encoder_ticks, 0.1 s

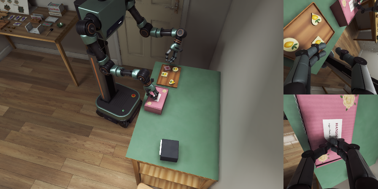R joints 13 0 93 3 -87 -8, 567 -225 86, 34 5 -94, 93 14 34, 0, tips 0 -6 144, 12 6 146, -12 6 146. L joints 28 5 78 47 -111 69, 528 129 159, -14 -63 -76, -50 -62 61, 24, tips 0 21 145, 12 -20 147, -12 -20 147. Torso joints 800. Base. Camera 921 -1020 1261, -31 53 -79, 88 47 -3
2201,2046,3111,2078,1061,1953,0,0,-6,144,12,6,146,-12,6,146,2368,2109,2930,2583,787,2838,24,0,21,145,12,-20,147,-12,-20,147,800,0,0,2048

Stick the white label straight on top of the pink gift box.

2202,2048,3107,2080,1064,1953,0,0,15,132,12,-10,137,-12,-13,136,2369,2109,2929,2583,787,2838,24,0,21,145,12,-20,147,-12,-21,147,800,0,0,2048
